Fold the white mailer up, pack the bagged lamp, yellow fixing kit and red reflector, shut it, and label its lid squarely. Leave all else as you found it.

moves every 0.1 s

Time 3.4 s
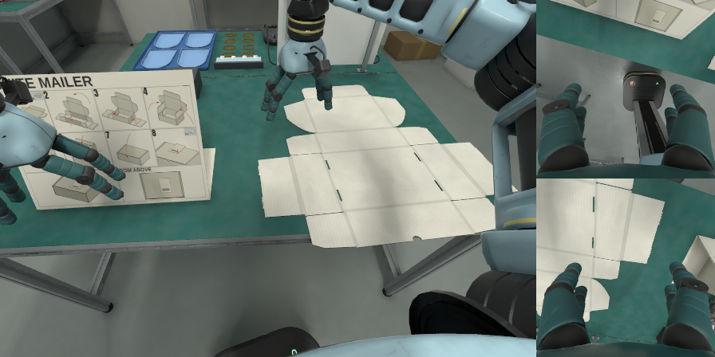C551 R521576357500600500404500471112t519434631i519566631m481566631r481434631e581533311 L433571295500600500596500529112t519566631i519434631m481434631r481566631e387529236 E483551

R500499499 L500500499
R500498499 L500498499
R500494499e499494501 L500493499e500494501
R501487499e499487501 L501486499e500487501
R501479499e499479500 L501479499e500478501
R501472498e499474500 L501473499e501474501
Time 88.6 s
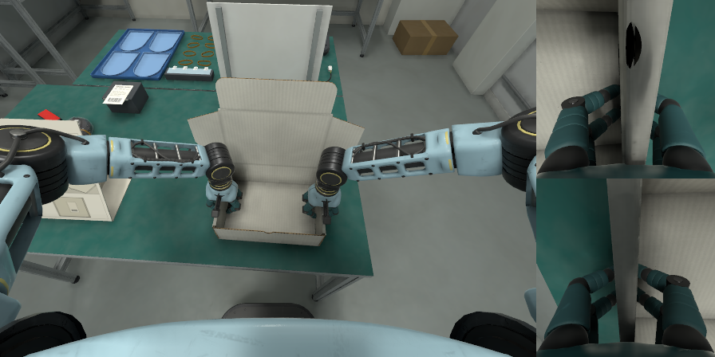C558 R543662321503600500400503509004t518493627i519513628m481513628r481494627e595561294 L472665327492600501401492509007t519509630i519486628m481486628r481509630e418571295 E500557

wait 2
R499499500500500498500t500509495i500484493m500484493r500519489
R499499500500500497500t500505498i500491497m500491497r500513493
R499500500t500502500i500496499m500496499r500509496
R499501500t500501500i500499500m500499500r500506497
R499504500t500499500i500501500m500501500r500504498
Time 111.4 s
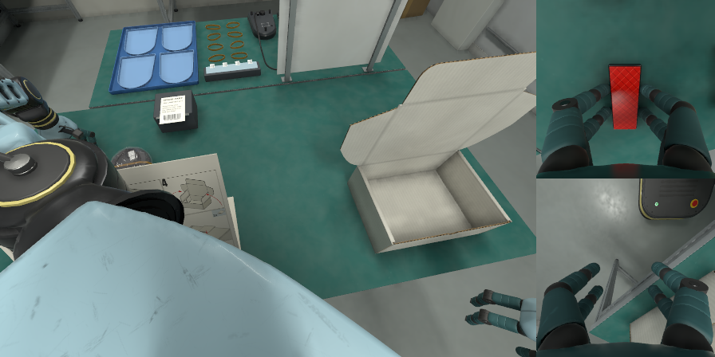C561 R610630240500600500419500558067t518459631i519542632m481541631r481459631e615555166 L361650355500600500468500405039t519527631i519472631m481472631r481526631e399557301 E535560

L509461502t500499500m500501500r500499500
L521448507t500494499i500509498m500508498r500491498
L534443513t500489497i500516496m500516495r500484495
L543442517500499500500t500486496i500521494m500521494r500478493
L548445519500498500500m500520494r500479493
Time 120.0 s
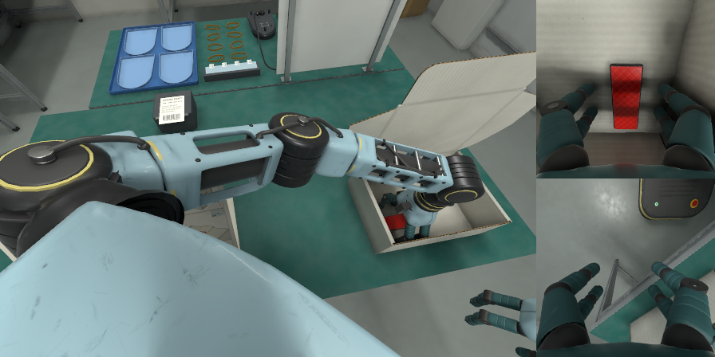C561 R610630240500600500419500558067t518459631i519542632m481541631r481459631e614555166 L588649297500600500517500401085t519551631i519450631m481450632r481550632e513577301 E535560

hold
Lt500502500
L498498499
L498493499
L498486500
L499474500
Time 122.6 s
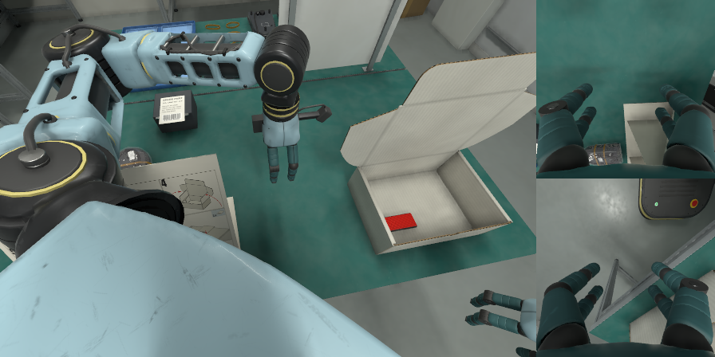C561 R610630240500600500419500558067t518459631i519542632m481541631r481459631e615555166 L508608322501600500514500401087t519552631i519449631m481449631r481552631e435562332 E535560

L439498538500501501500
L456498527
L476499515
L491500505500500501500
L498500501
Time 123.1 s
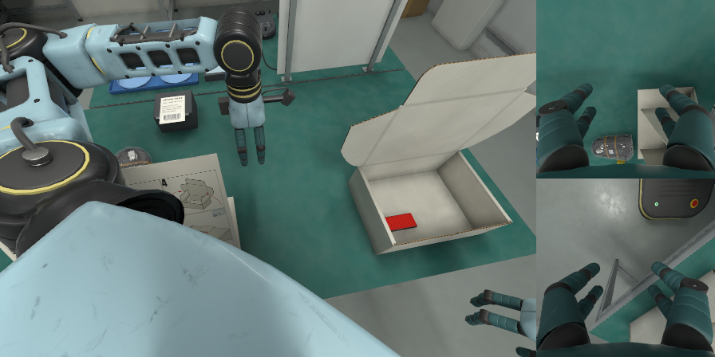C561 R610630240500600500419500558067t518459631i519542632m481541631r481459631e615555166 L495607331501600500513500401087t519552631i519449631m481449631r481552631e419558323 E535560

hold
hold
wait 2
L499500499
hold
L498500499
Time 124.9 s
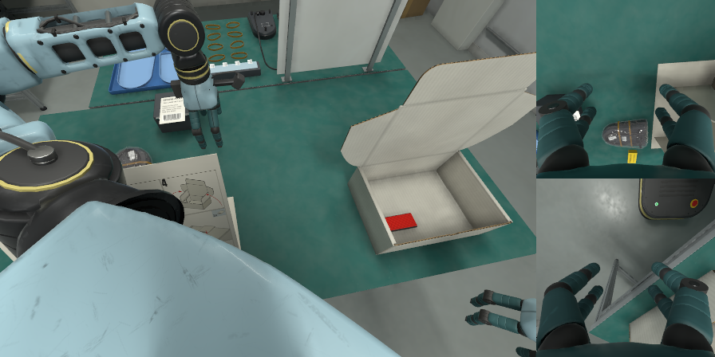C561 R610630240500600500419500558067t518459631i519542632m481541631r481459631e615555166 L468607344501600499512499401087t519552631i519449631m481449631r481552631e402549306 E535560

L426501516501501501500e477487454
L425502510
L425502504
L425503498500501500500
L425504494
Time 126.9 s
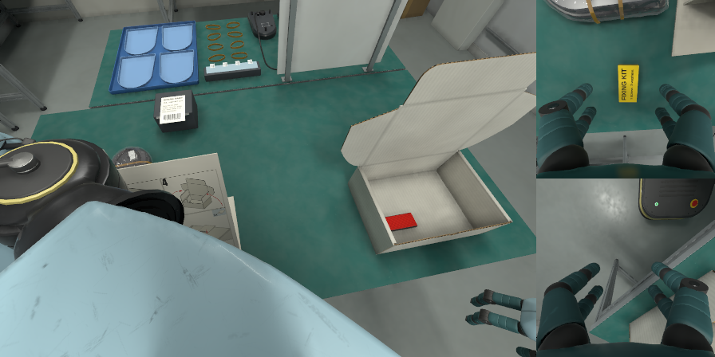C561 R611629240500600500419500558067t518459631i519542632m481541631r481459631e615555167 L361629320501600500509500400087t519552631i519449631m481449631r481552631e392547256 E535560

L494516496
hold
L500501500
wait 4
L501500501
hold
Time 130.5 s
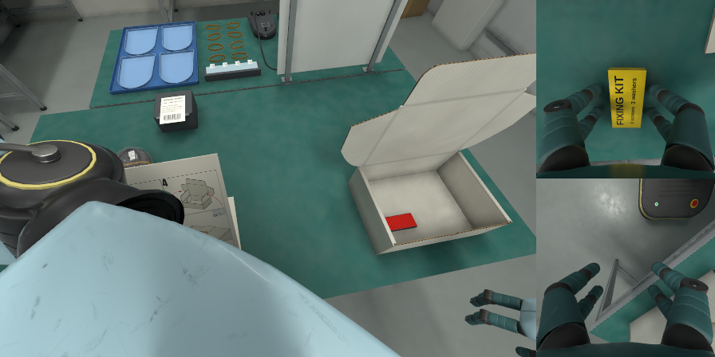C561 R611630240500600500419500558067t518459631i519542632m481541631r481459631e615555166 L360650319500600500509500400060t519537631i519461631m481459631r481538631e391542274 E535560

Lt500495500i500505500m500504500r500495500
Lt500495500i500505500m500504500r500495500
Lt500495500i500505500m500505500r500495500
Lt500495500i500505500m500505500r500495500
Lt500495500i500505500m500505500r500495500
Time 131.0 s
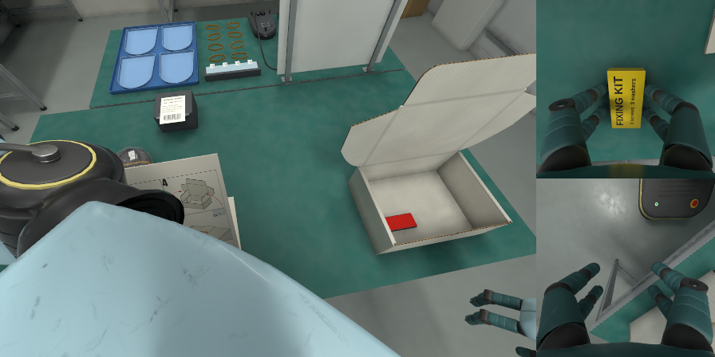C561 R611630240500600500419500558067t518459631i519542632m481541631r481459631e615555166 L360650319500600500509500400045t519530631i519468631m481465631r481531631e391542274 E535560

Lt500495500i500505500m500505500r500495500
Lt500495500i500505500m500505500r500495500
Lt500500499i500501500m500505500r500495500
Lt500501500m500506500r500495500
Lt500498499i500503499m500503499r500498499
Lt500491499i500511498m500509498r500491498
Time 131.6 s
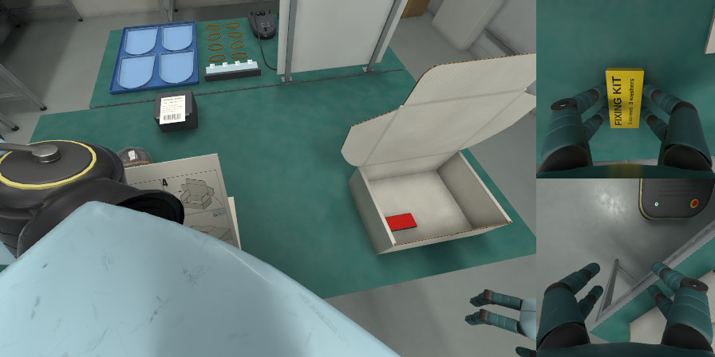C561 R611630240500600500419500558067t518459631i519542632m481541631r481459631e615555166 L360650319500600500509500400041t519527631i519470631m481470631r481527631e391542274 E535560

Lt500487497i500519495m500518495r500482495
Lt500486496i500522494m500521494r500479493
R500498499 L500498500m500521494r500480494
R500492499e500492500 L500491500e500491502
R500483500e500483500 L500482499e500482502
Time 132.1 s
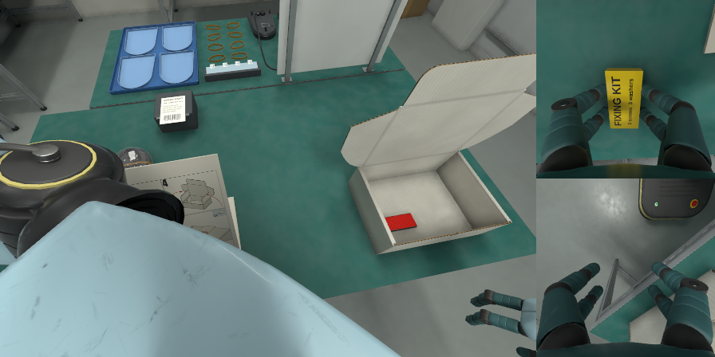C561 R610629240500600500419500558067t518459631i519542632m481541631r481459631e615556166 L360650319500600500509500400038t519525630i519471631m481471631r481525631e392542274 E535560

R501475500e500475500 L500474499e500474501
R501472500e500472500 L501471499e500471500
R501474499e500472500 L501473499e500473501
R500481499e500479500 L501480499e500480501
hold
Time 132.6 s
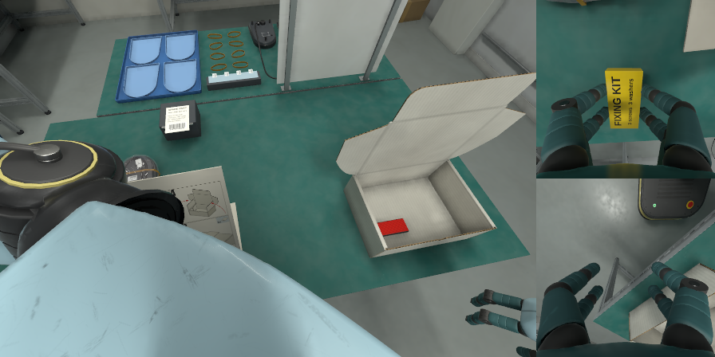C561 R611630240500600500419500558067t518459631i519542632m481541631r481459631e615556166 L360650319500600500509500400038t519525630i519471631m481471631r481525631e392542275 E535560

L500496500
hold
hold
hold
L502484500
L508470501
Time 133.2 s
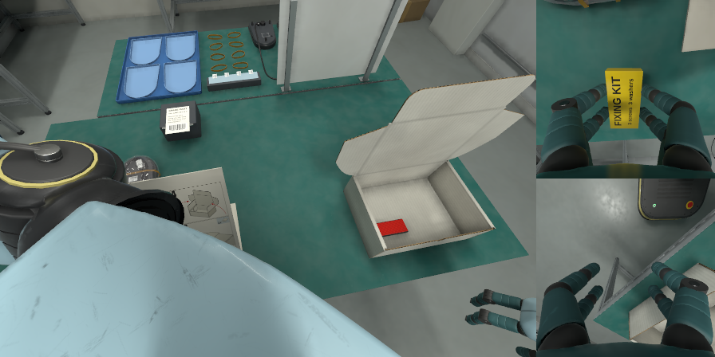C561 R611629240500600500419500558067t518459631i519542632m481541631r481459631e616555166 L360648319500600500509500400038t519525630i519471631m481471631r481525631e392541274 E535560

L525463503500501500500
L545466506500502500500
L561472509500506500500
L570477511500510499500
L573481512500514499500
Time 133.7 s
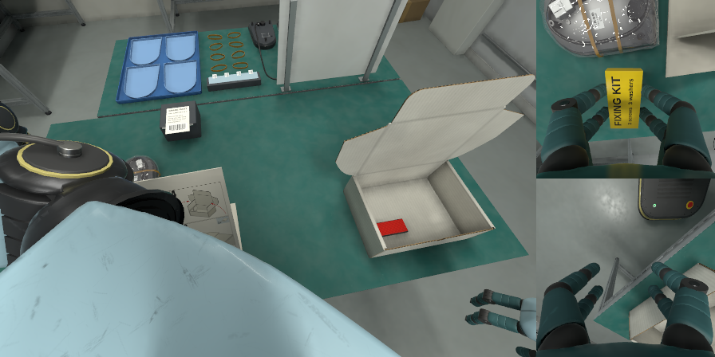C561 R610630240500600500419500558067t518459631i519542632m481541631r481459631e615555167 L379636323499600500502500400038t519525630i519471631m481471631r481525631e395527271 E535560

L574484512500516499500
L575486511500518499500
L575486511500519499500
L575487511500521499500
L575487511500522499500
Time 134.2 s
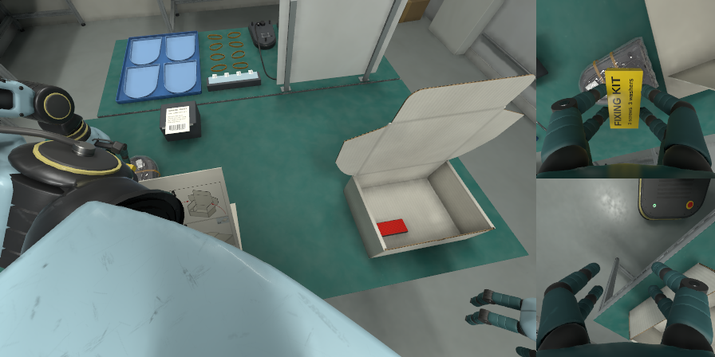C561 R610630240500600500419500558067t518459631i519542632m481541631r481459631e615555167 L408630327499600500476500403038t519525630i519471631m481471631r481525631e399519275 E535560

L575488511500522499500
L575488511500523499500
L574489511500523499500
L574489511500524499500
L574489511500524499500
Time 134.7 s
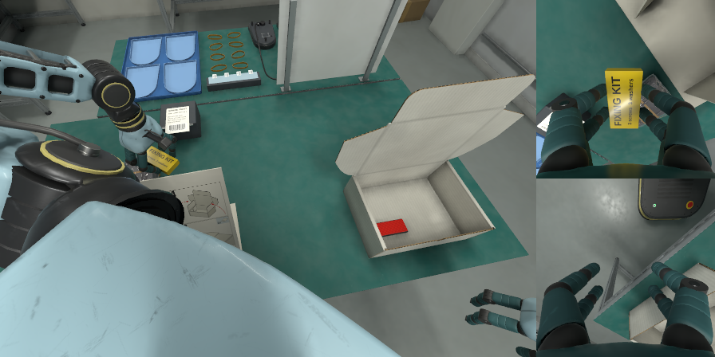C561 R610630240500600500419500558067t518459631i519542632m481541631r481459631e615555166 L438625332499600500447500415038t519525630i519471631m481471631r481525631e400521285 E535560

L574489510500525499500
L574489508500525499500
L574489507500525499500
L575489505500524498500
L575489504500524498500
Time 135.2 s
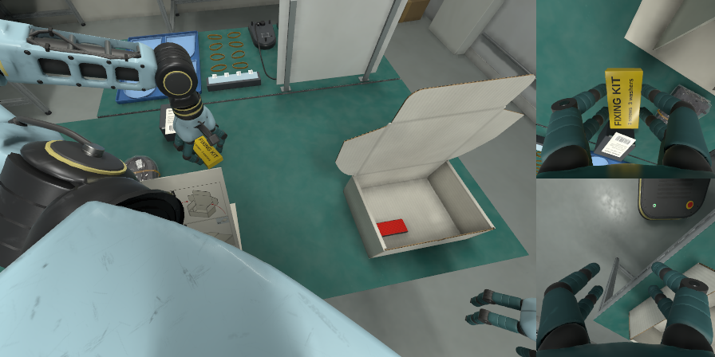C561 R610630240500600500419500558067t518459631i519542632m481541631r481459631e615555166 L468621335499600500421499438038t519525630i519471631m481471631r481525631e402538303 E535560

L575489501500524499500
L574489499501523499500e545585547
L574489494501523499500e558578542
L574490489501522499500e568564537
L573490481501522500500e573550532
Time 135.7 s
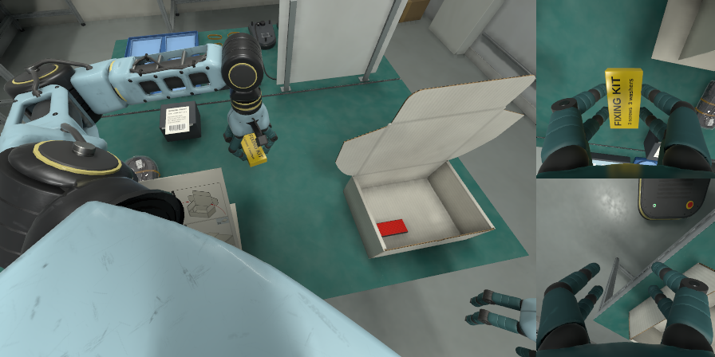C561 R610630240500600500419500558067t518459631i519542632m481541631r481459631e615555166 L497617334500600499406500466038t519525630i519471631m481471631r481525631e419570322 E535560

L569491473501521500500e571529528
L559493460501520500500e563511523
L549495448501518499500e554499519
L541497439500517499500e550492516
L538498435499515499500e553491513
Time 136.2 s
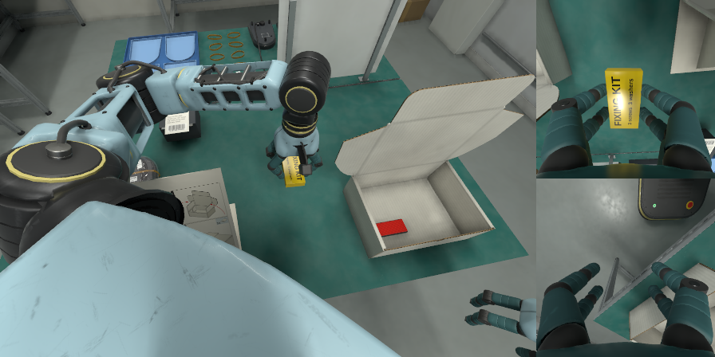C561 R610630240500600500419500558067t518459631i519542632m481541631r481459631e615555166 L520615316500600501400500492038t519525630i519471631m481471631r481525631e445577331 E535560

L541499438499512499500e560489510
L546500446e566493504
L552500460e566496498
L552500473
L539500485
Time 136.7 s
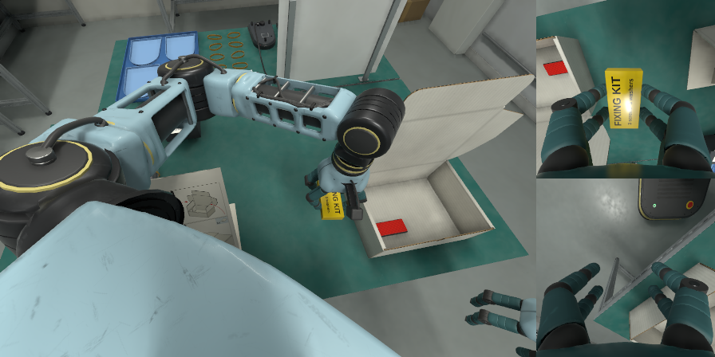C561 R610630240500600500419500558067t518459631i519542632m481541631r481459631e614555166 L539615298499600501400499500038t519525630i519471631m481471631r481525631e470574332 E535560

L521500493499500499500
hold
hold
hold
hold
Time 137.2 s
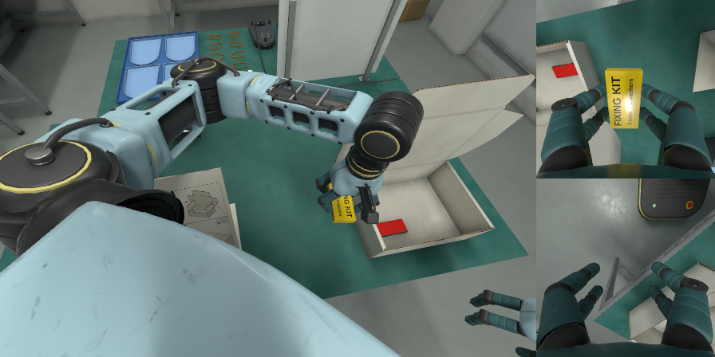C561 R610630240500600500419500558067t518459631i519542632m481541631r481459631e615555166 L543615297500600500400500501038t519525630i519471631m481471631r481525631e476574331 E535560

hold
hold
L497500500
hold
hold
hold
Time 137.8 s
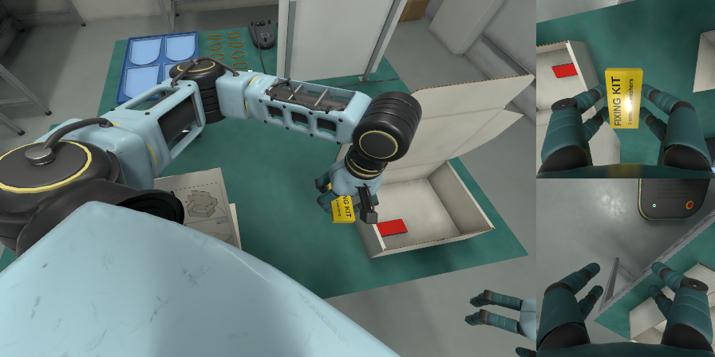C561 R610630240500600500419500558067t518459631i519542632m481541631r481459631e614555166 L542615297500600500400500500038t519525630i519471631m481471631r481525631e475574331 E535560

hold
Li500522493 B501497502
B503488506
B507475513
B511463520
B515453525
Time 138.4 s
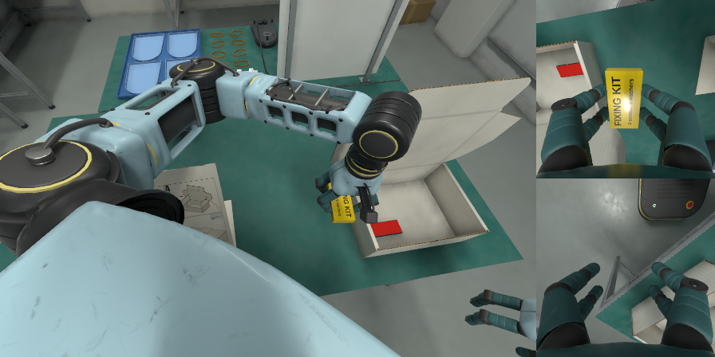C561 R611629240501600500419501558067t518459631i519542632m481541631r481459631e616555166 L543615297501600500400501500038t519525630i519471631m481471631r481525631e477574331 E535560

B517447528
B518444530
B518445530
B516448527
B513456523
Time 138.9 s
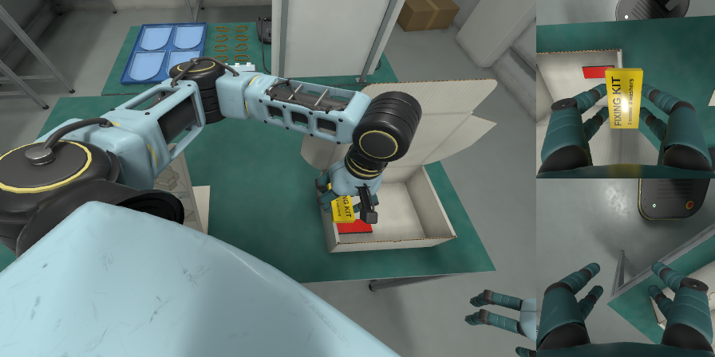C561 R610630240500600500419500558067t518459631i519542632m481541631r481459631e614555166 L542615297500600500400500500038t519525630i519471631m481471631r481525631e474574331 E535560

B510467518
B506480511
B503492505
hold
hold
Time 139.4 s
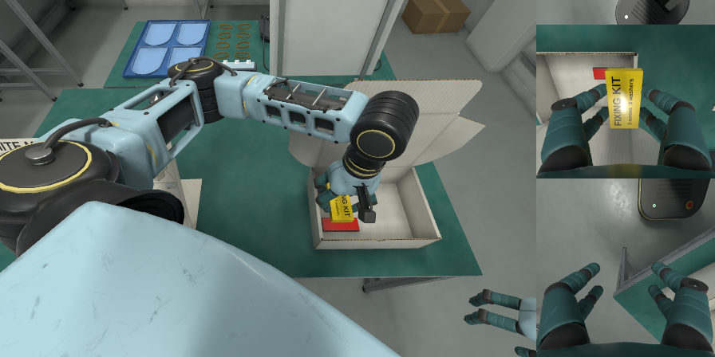C561 R609630240500600500419500558067t518459631i519542632m481541631r481459631e614555167 L542615297500600500400500500038t519525630i519471631m481471631r481525631e474574332 E535560

hold
hold
hold
hold
L498499500
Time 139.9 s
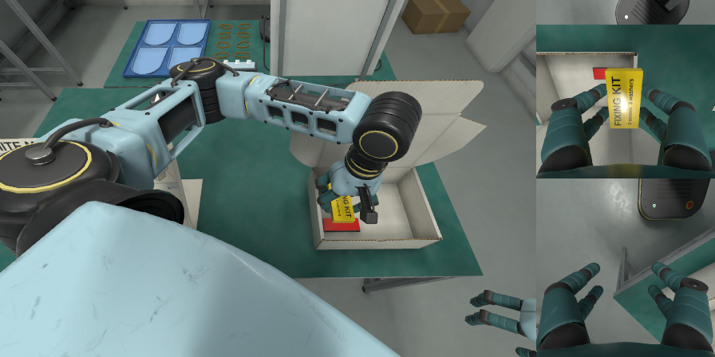C561 R610630240500600500419500558067t518459631i519542632m481541631r481459631e614555166 L542615297500600500400500500038t519525630i519471631m481471631r481525631e475574331 E535560

hold
hold
hold
L499485500e502485504
L502474501e505469507
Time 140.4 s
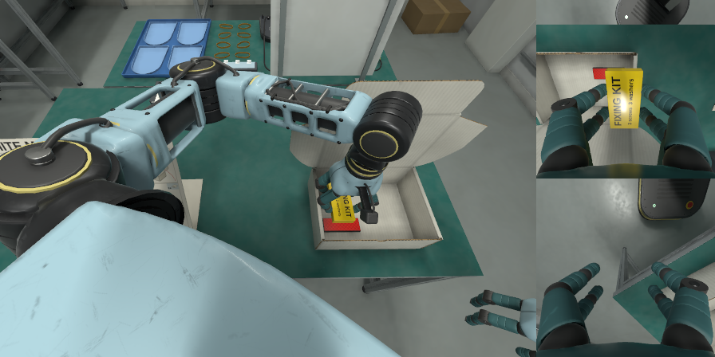C561 R610630240500600500419500558067t518459631i519542632m481541631r481459631e614555166 L542614297500600500400500500038t519525630i519471631m481471631r481525631e475573331 E535560

L518478506e518466503
L537493510e529477496
L551513514e538492488
L557526516
L557534517
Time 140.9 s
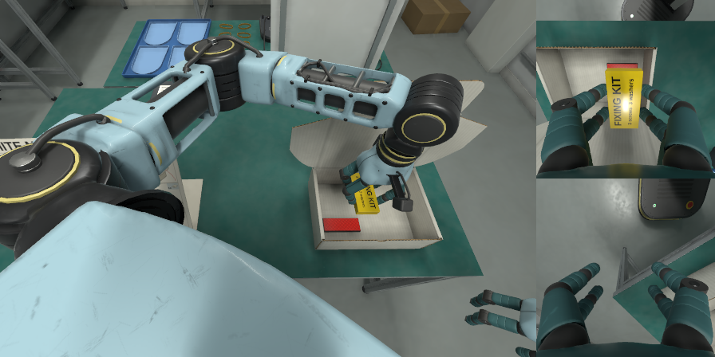C561 R610630240500600500419500558067t518459631i519542632m481541631r481459631e614555166 L556613301499600499400499500038t519525630i519471631m481471631r481525631e486565330 E535560

L555538517
L554540516
L551542515
L541543512
L529542508
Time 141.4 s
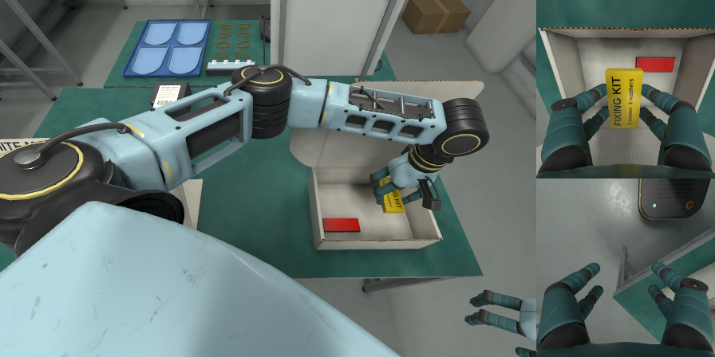C561 R610630240500600500419500558067t518459631i519542632m481541631r481459631e614555166 L578629307499600499400499500038t519525630i519471631m481471631r481525631e502570318 E535560

L515530505
L506517502
hold
hold
hold
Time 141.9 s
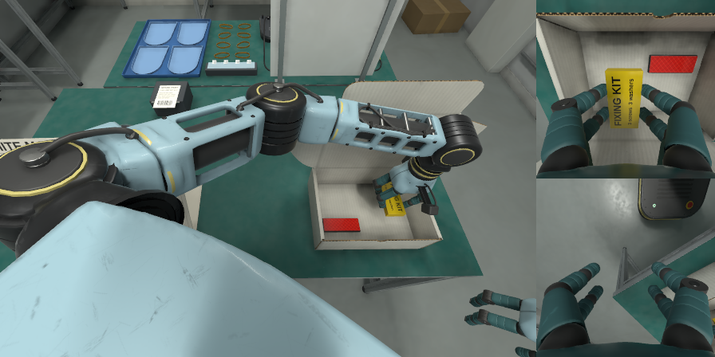C561 R610630240500600500419500558067t518459631i519542632m481541631r481459631e614555166 L582637308500600500400500500038t519525630i519471631m481471631r481525631e506573313 E535560

hold
L499515501
L499531501
L499545501
L499549500
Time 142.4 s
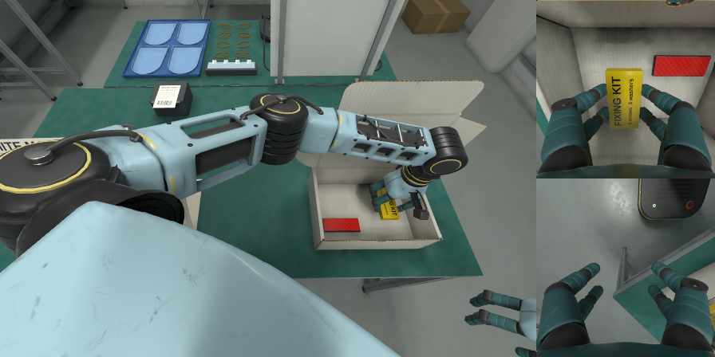C561 R610630240500600500419500558067t518459631i519542632m481541631r481459631e614555166 L582646309500600499400500500038t519525630i519471631m481471631r481525631e507576311 E535560

L499544500
L498537499
L498528499
L498521500
L498513500
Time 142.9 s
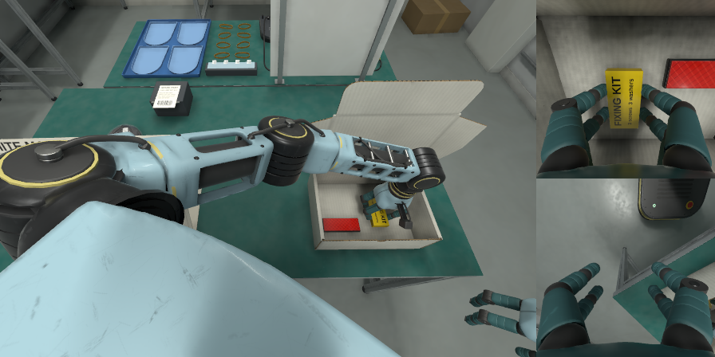C561 R610630240500600500419500558067t518459631i519542632m481541631r481459631e614555166 L582660309500600500400500500038t519525630i519471631m481471631r481525631e509582304 E535560

hold
hold
L499500499501500500500
hold
hold
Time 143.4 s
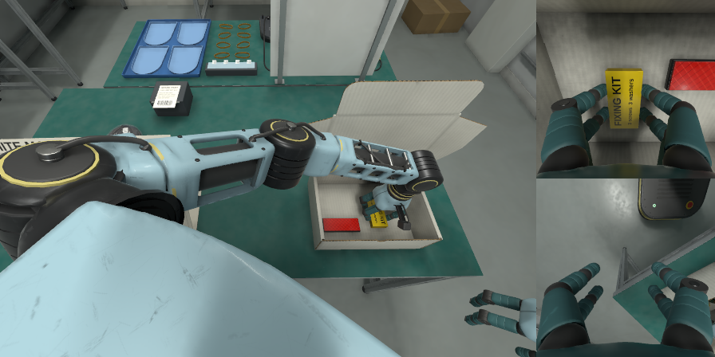C561 R610630240500600500419500558067t518459631i519542632m481541631r481459631e614555166 L582661309500600500400500500038t519525630i519471631m481471631r481525631e509582303 E535560

hold
Lt500494499i500511498m500511498r500490498
Lt500499500i500499500m500499500r500499500
Lt500502500i500498500m500498500r500502500
Lt500504500i500496500m500496500r500504500
Lt500512500i500491500m500491500r500511500
Lt500520500i500482500m500482500r500519500
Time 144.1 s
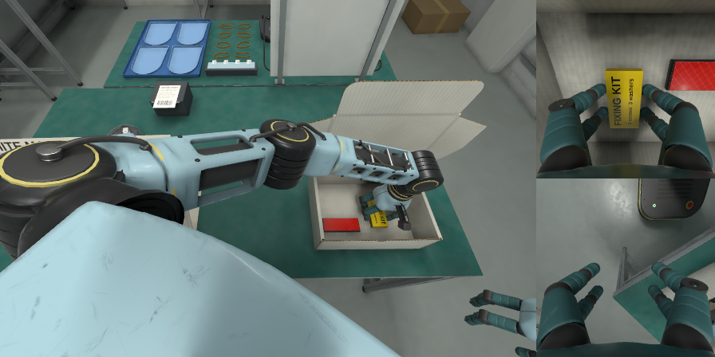C561 R610630240500600500419500558067t518459631i519542632m481541631r481459631e614555166 L582661309500600500400500500048t519531631i519466631m481466631r481530631e509582303 E535560

Lt500515500i500487500m500487500r500516500
L498499500i500493500m500493500r500510500
hold
hold
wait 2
L498496500
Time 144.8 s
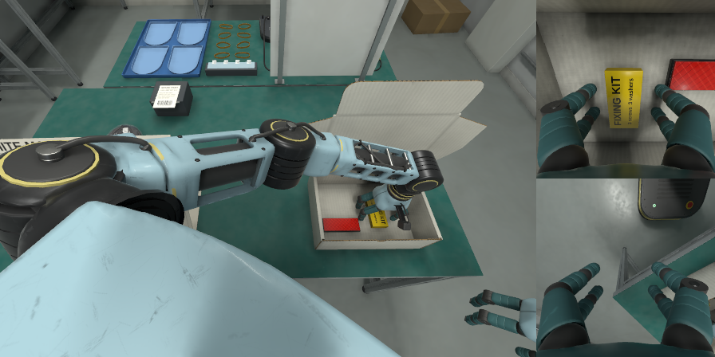C561 R610630240500600500419500558067t518459631i519542632m481541631r481459631e614555166 L582661309500600500400500500075t519545631i519454631m481454631r481546631e509582303 E535560

L498490500
L499481500
L499469500
L499459500
L498452499
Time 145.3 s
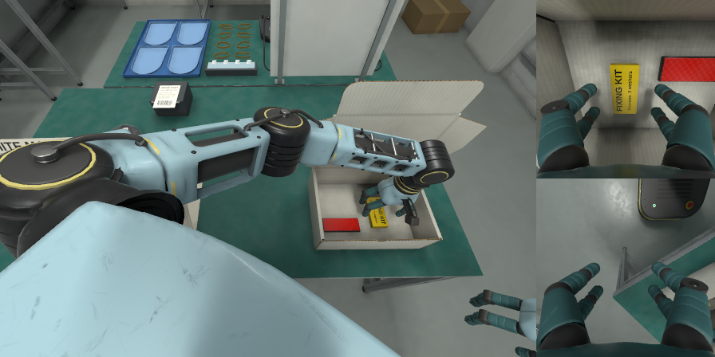C561 R610630240500600500419500558067t518459631i519542632m481541631r481459631e614555166 L582651309500600501400500500075t519546631i519454631m481454631r481546631e507580308 E535560

L489450500e487481525
L471452501e473483536
L452458503e456487544
L436468503e444493544
L427478504e437497539
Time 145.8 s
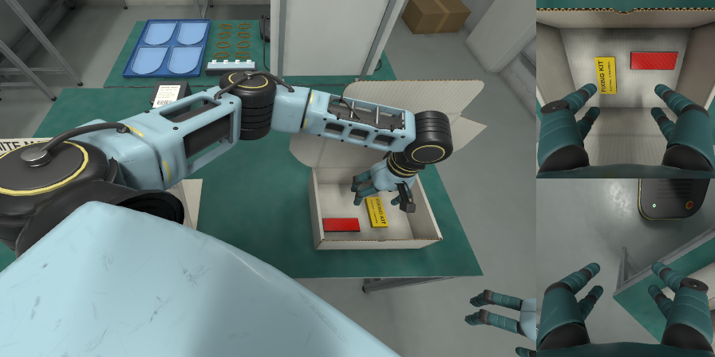C561 R610630240500600500419500558067t518459631i519542632m481541631r481459631e614555166 L568634310501600501400501501075t519546631i519454631m481454631r481546631e495574322 E535560

L422486504e433498533
L421491504499499502500
L421493503
L421494504
L421495505
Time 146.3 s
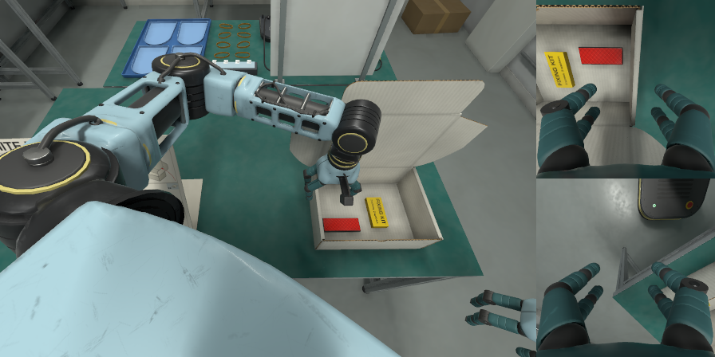C561 R610630240500600500419500558067t518459631i519542632m481541631r481459631e614555166 L538630312501600501400501500075t519546631i519454631m481454631r481546631e467573333 E535560

L421496508
L422496511499499501500
L423497517
L424498522
L429498531499499502500
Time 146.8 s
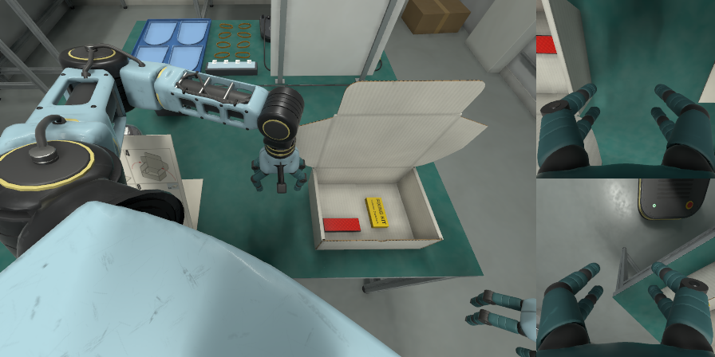C561 R610630240500600500419500558067t518459631i519542632m481541631r481459631e615555166 L508629318502600501400502499075t519546631i519454631m481454631r481546631e435568331 E535560

L435499540
L444500551
L456502560500499501500
L461503564
L458504563
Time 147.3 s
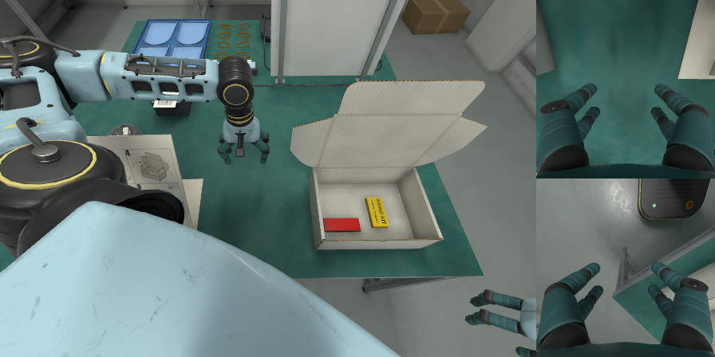C561 R610630240500600500419500558067t518459631i519542632m481541631r481459631e615555166 L489629340500600499400500498075t519546631i519454631m481454631r481546631e416560321 E535560

L450505556
L441505547501499500500
L434506537
L429505528
L426505521501499501500
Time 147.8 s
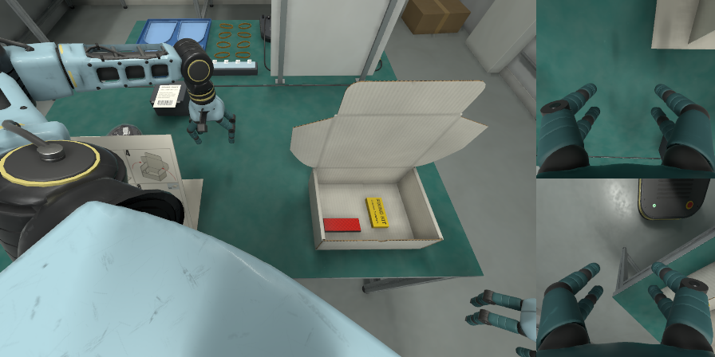C561 R610630240500600500419500558067t518459631i519542632m481541631r481459631e615555166 L464632357501600500400501497075t519546631i519454631m481454631r481546631e407555313 E535560

L424505516
L423505511500499501500e480486471
L423505508e482488472
L423505506e484490472
L423505504501499500500
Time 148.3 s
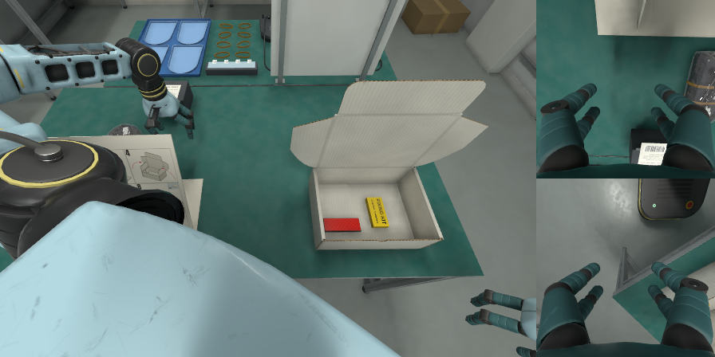C561 R610629240500600500419500558067t518459631i519542632m481541631r481459631e615555166 L434634362501600500400501496075t519546631i519454631m481454631r481546631e399549302 E535560

L423505503
L423505502500499501500
L423505502500499501500
L423506502
L423508502
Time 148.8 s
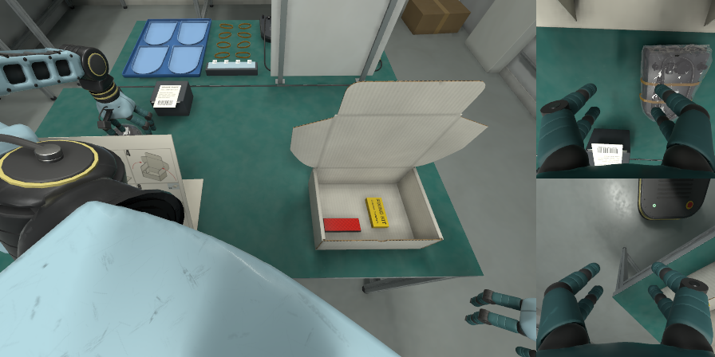C561 R610630240500600500419500558067t518459631i519542632m481541631r481459631e615555166 L403637364501600499400501495075t519546631i519454631m481454631r481546631e396547296 E535560

L424510503
L432515502
L448522502
L467523501
L483516500
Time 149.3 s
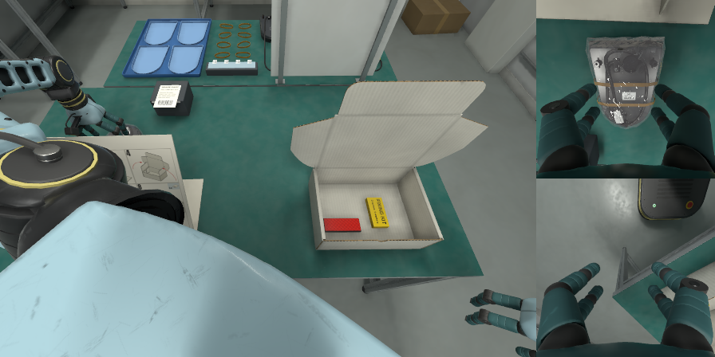C561 R611630240500600500419500558067t518459631i519542632m481541631r481459631e615555166 L381644365501600499400501495075t519546631i519454631m481454631r481546631e399551300 E535560

hold
hold
hold
hold
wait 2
L501499499
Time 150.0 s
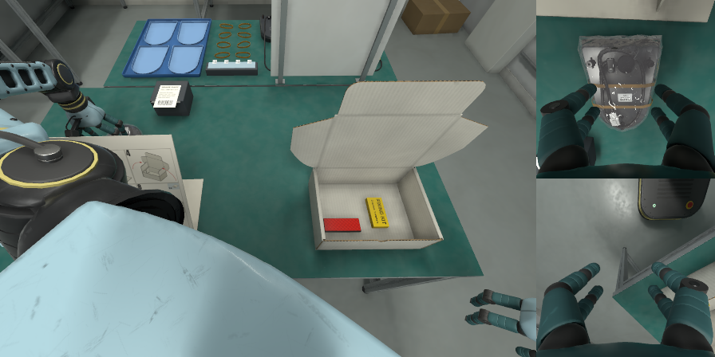C561 R610630240500600500419500558067t518459631i519542632m481541631r481459631e615555166 L380645365500600500400500495075t519546631i519454631m481454631r481546631e399552301 E535560

L502499499
hold
hold
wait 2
Lt500503501i500497500m500497500r500503500
Lt500516499i500485498m500484498r500516498
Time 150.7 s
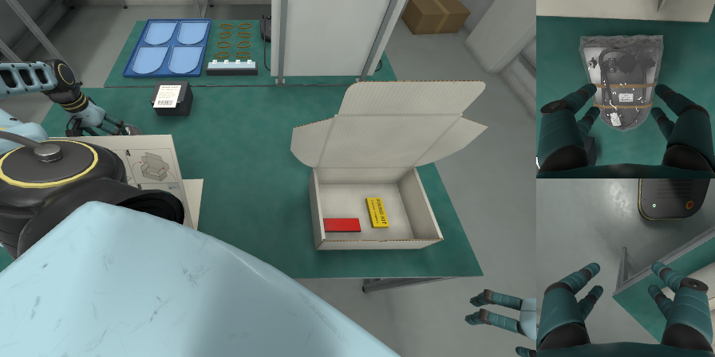C561 R610630240500600500419500558067t518459631i519542632m481541631r481459631e615555166 L380645365500600500400500495077t519546631i519454631m481454631r481546631e399552301 E535560

Lt500533492i500467492m500467492r500533492
Lt500539485i500460485m500460485r500540485
Lt500532483i500465483m500466483r500534483
Lr500521487
Lm500490492
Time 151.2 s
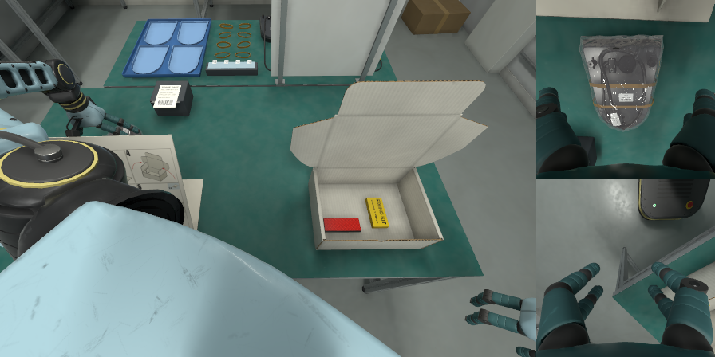C561 R610630240500600500419500558067t518459631i519542632m481541631r481459631e615555166 L380645365500600500400500495112t519592615i519409616m481410616r481591616e399552301 E535560

hold
hold
L502511501500499500500
L504524503
L504533504
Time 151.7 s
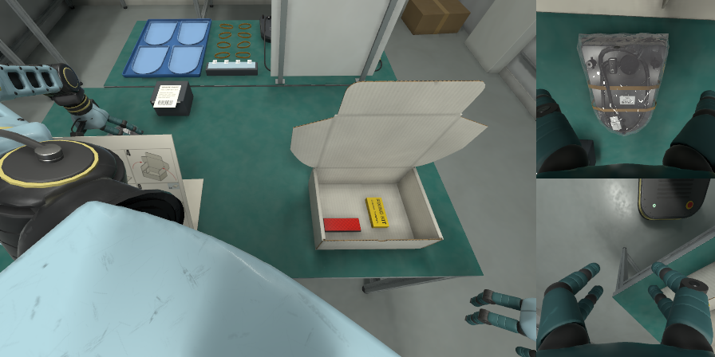C561 R610630240500600500419500558067t518459631i519542632m481541631r481459631e615555166 L381650366500600500400500494112t519594613i519405613m481408614r481595613e400553304 E535560

L503534503501499500500m500498498
L501529501
L500523499
L500514499
L499506499500500501500
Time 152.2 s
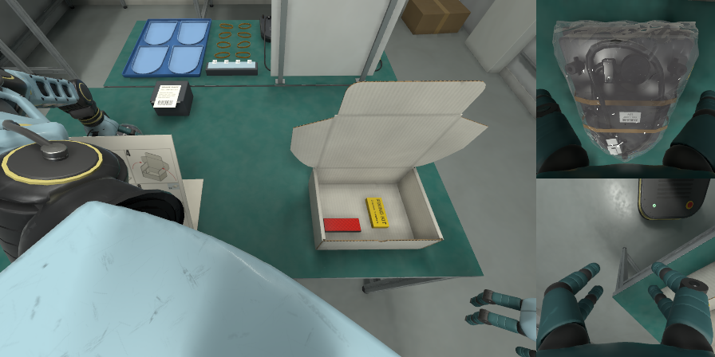C561 R610630240500600500419500558067t518459631i519542632m481541631r481459631e615555166 L382660366501600500400501494112t519594613i519405613m481408614r481595613e405558310 E535560

hold
hold
hold
Lt500494504i500506504m500506504r500494504
hold
Lt500494504m500506504
